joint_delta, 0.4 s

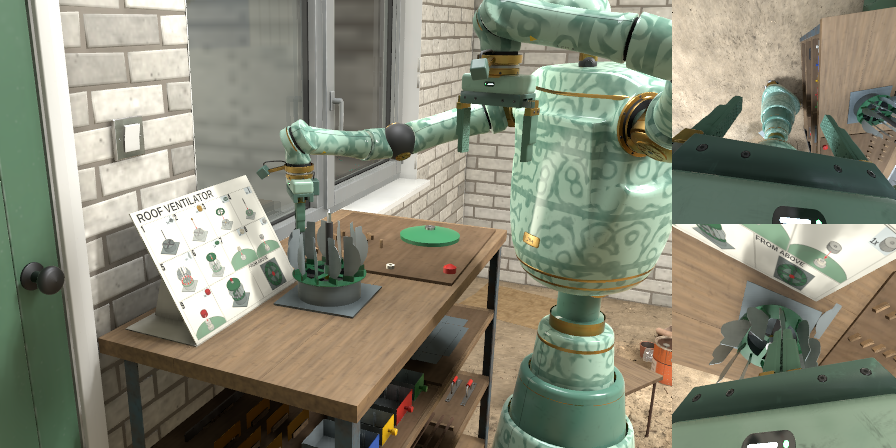R joints 72 21 -49 51 96 -124 -112, 608 -269 171, 0 -1 -100, -11 -99 1, 1. L joints 133 50 -105 102 -106 124 -147, 422 260 433, 0 0 -100, 43 -90 0, 110. Torso joints 407. Base. Camera 1010 1202 621, -30 -91 -28, -95 32 0

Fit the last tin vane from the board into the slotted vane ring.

R493500499499490512492499 B500500500
